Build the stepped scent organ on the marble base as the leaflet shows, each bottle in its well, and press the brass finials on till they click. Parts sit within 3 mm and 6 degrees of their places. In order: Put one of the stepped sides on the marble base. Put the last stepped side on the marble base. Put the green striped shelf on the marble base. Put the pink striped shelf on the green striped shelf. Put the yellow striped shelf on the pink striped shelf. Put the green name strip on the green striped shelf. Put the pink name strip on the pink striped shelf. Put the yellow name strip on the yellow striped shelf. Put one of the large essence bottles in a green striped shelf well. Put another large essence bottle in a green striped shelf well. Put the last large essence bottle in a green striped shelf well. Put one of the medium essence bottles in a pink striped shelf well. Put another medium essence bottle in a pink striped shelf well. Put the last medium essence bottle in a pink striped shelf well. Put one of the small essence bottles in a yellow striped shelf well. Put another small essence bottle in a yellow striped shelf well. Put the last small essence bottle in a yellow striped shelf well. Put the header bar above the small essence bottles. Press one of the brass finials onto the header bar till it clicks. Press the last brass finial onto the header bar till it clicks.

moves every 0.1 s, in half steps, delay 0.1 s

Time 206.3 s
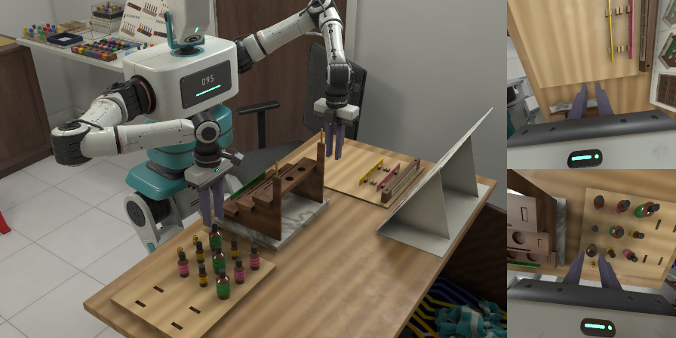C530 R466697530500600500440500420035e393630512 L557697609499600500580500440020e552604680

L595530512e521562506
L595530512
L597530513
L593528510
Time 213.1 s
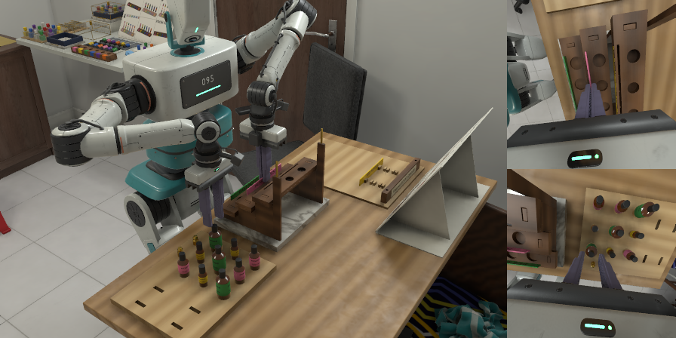C530 R466697530500600500440500420035e393630512 L500697577501600502580500440002e528593636

hold
hold
L500502500500500500515
hold
hold
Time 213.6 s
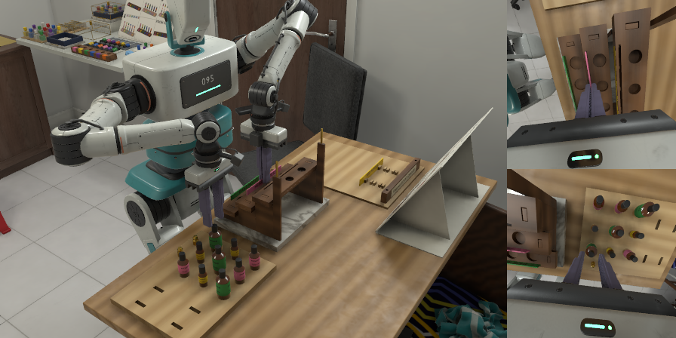C530 R466698530500600500440500420035e393630512 L500697578500600500580500440002e529593636

hold
hold
hold
hold
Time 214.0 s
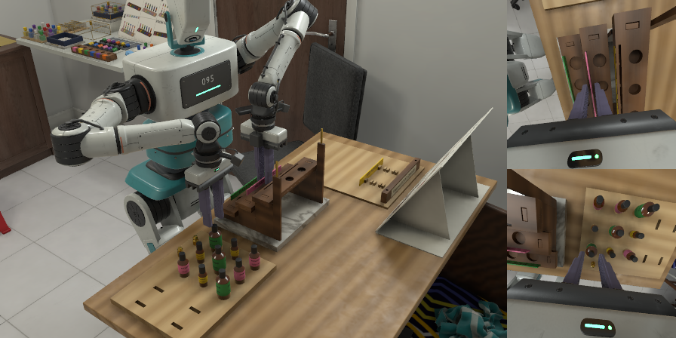C530 R466698530500600500440500420035e393630512 L500698578500600500580500440017e529593636

hold
L504478502500500500503
L510456505
L532450518
L557456530
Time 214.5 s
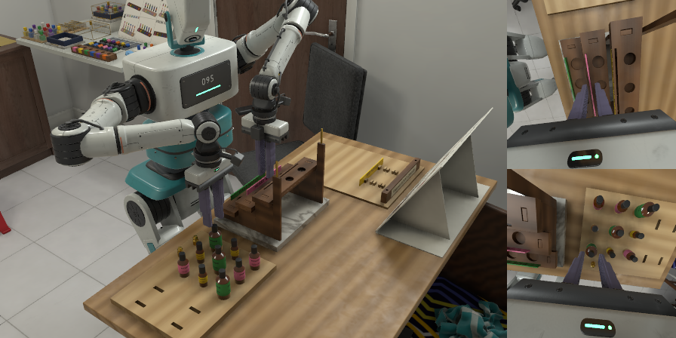C530 R466697530500600500440500420035e393630512 L502691579500600500580500440020e529591639

L578470541
L589482548e537500568
L593492550e535506568
L593498550e535514566
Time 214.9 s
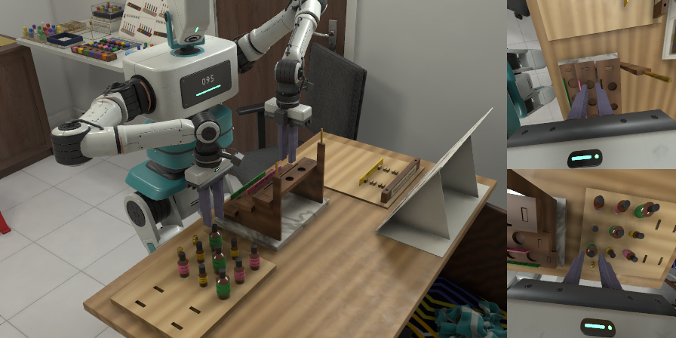C530 R466698530500600500440500420035e393630512 L520685588500600499580500440020e537590653

L595506551e531518562
L595512549e528522557
L589524548e534538554
L587536548e543562553
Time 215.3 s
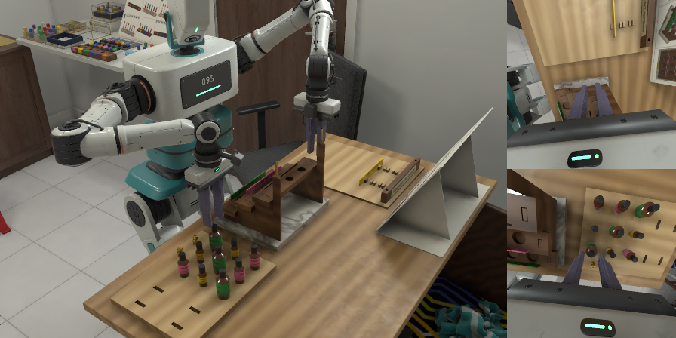C530 R466698530500600500440500420035e393630512 L541687598500600500580500440020e545594668

L588542546e541568553
L588542546e533568548
L586540546e524558543
L586542546e518556538
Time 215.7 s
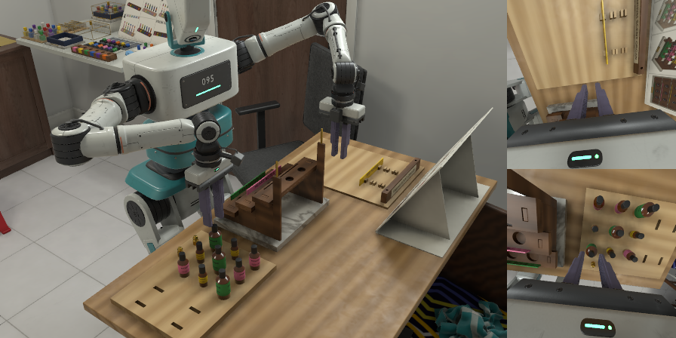C530 R466697530500600500440500420035e393630512 L561696609499600500580500440020e554608680

L586542546
L586542546
L576538540
L565534533
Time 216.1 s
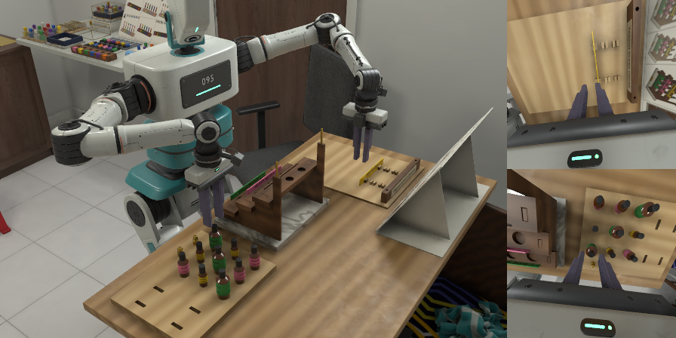C530 R466698530500600500440500420035e393629512 L580706619499600500580500440020e557619687

L548532523
L529528515
L513518507
hold
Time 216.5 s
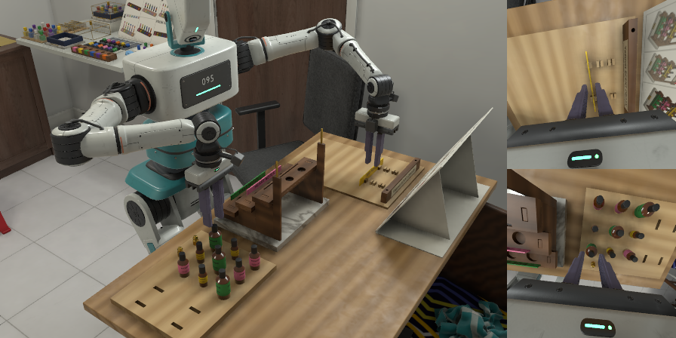C530 R466698530500600500440500420035e393629512 L589712623500600500580500440020e558624688

hold
hold
hold
L500514500500502500500
L498530500
